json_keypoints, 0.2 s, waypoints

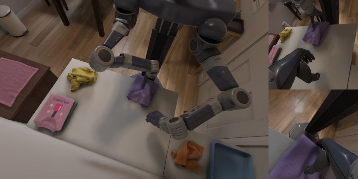R 210 8 799, 42 -2 -91, -91 4 -42, 85, tips 15 -3 125, 21 96 126, 4 97 125, -13 98 122, -28 98 106. L 481 160 903, 15 21 -97, 56 79 26, 49, tips 15 -15 124, 21 -79 125, 4 -79 125, -13 -80 122, -28 -82 109. Base. Camera 657 34 1615, -41 -9 -91, -37 92 7
{"right": {"points": [160.1, 10.6, 907.7, 257.9, 6.6, 820.7, 162.8, 10.4, 776.8], "thumb": [15.1, -3.2, 125.1], "index": [21.2, 96.2, 125.8], "middle": [3.7, 97.0, 125.2], "ring": [-12.8, 97.7, 121.7], "little": [-27.5, 98.2, 105.5]}, "left": {"points": [462.9, 135.4, 1018.6, 500.2, 187.7, 911.5, 461.4, 133.0, 893.7], "thumb": [14.8, -14.8, 124.2], "index": [20.9, -79.2, 125.2], "middle": [4.0, -79.1, 125.3], "ring": [-12.9, -80.1, 121.7], "little": [-27.6, -81.7, 109.5]}, "base": [0.0, 0.0, 0.000]}

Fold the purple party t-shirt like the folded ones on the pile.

{"right": {"points": [167.3, 10.9, 918.9, 262.6, 7.0, 830.8, 172.7, 10.5, 789.2], "thumb": [15.1, 0.6, 125.1], "index": [21.2, 93.5, 125.4], "middle": [3.7, 94.2, 125.2], "ring": [-12.8, 92.8, 121.7], "little": [-27.5, 95.2, 106.6]}, "left": {"points": [462.6, 135.8, 1018.7, 500.0, 188.1, 911.5, 461.2, 133.3, 893.8], "thumb": [15.0, -15.2, 124.3], "index": [20.9, -79.4, 125.2], "middle": [4.0, -78.6, 125.3], "ring": [-12.8, -80.3, 121.7], "little": [-27.6, -81.4, 109.4]}}
